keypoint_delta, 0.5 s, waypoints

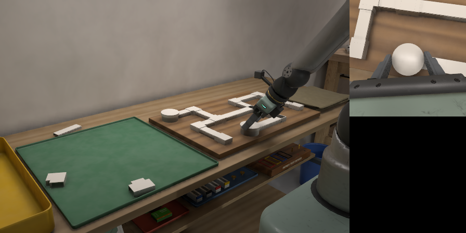R 258 418 1005, -44 83 33, 60 0 80, 67. Camera 477, 0 37 93, 100 -1 0

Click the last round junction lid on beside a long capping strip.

R500500500491500488509500512
